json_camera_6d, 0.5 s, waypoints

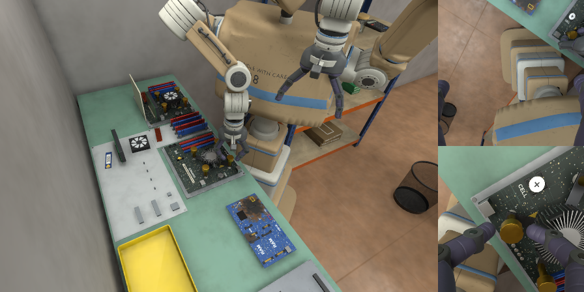R 40 39 885, -3 70 71, -100 -7 3, 32, tips 0 -24 146, 0 24 146. L 221 -103 631, -3 70 71, -89 -34 30, 126, tips 0 75 146, 0 -74 147. Base. Camera 719, 3 -70 -71
{"right": {"position": [0.040, 0.039, 0.885], "rotation": [-0.064, 0.707, -0.704, -0.998, -0.065, 0.026], "gripper": 0.032, "thumb": [0.000, -0.024, 0.146], "index": [0.000, 0.024, 0.146]}, "left": {"position": [0.221, -0.103, 0.631], "rotation": [-0.452, 0.624, -0.638, -0.892, -0.340, 0.299], "gripper": 0.126, "thumb": [0.000, 0.075, 0.146], "index": [0.000, -0.074, 0.147]}, "base": [0.000, 0.000, 0.000]}

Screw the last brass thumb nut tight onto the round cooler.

{"right": {"position": [0.040, 0.039, 0.885], "rotation": [0.859, 0.381, -0.343, -0.512, 0.598, -0.616], "gripper": 0.014, "thumb": [0.000, -0.012, 0.142], "index": [0.000, 0.007, 0.140]}, "left": {"position": [0.221, -0.103, 0.631], "rotation": [-0.451, 0.624, -0.638, -0.892, -0.339, 0.299], "gripper": 0.126, "thumb": [0.000, 0.075, 0.146], "index": [0.000, -0.074, 0.147]}, "base": [0.000, 0.000, 0.000]}
